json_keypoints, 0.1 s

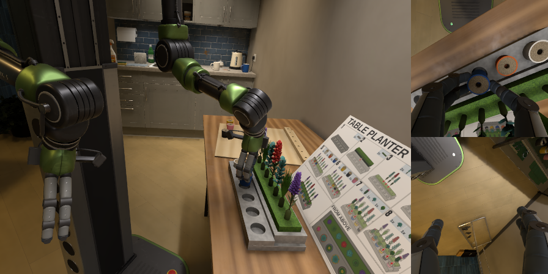R 137 -267 119, 7 -35 -93, 89 -40 22, 126, tips 0 -75 146, 12 74 147, -12 74 147. L 414 154 78, -2 -3 -100, 6 100 -4, 29, tips 0 23 145, 12 -23 146, -12 -23 146. Base. Camera 542 -451 453, -38 83 -40, 89 44 6
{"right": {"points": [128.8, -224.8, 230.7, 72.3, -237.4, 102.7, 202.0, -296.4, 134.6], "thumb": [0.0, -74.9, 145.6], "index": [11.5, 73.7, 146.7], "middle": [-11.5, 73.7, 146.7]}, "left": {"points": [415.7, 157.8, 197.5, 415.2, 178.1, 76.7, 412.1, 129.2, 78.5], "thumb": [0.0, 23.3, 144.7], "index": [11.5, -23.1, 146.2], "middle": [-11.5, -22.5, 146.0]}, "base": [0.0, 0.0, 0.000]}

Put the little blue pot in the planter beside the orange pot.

{"right": {"index": [11.5, 73.6, 146.8], "middle": [-11.5, 73.6, 146.8]}, "left": {"points": [414.8, 158.1, 191.2, 413.9, 171.2, 70.6, 411.7, 136.8, 71.9], "thumb": [0.0, 9.0, 139.8], "index": [11.5, -9.7, 141.7], "middle": [-11.5, -11.7, 142.8]}, "base": [0.1, -0.1, 0.000]}
